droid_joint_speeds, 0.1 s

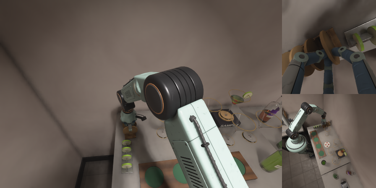R joints -25 43 88 -4 45 -98, 509 236 92, 0 -1 -100, -58 81 -1, 4, tips 0 -9 145, 13 7 146, -6 1 145. Torso joints 311. Base. Camera 53 204 751, 75 -6 -66, -8 -100 0

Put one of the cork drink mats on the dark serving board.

[0.00, -0.17, 0.02, 0.01, 0.14, -0.01, 1.00, 0.000, 0.000, 0.000, 0.000, 0.000, 0.000, 0.000, 0.000, 0.000, 0.000, 0.000, 0.000, 0.00]
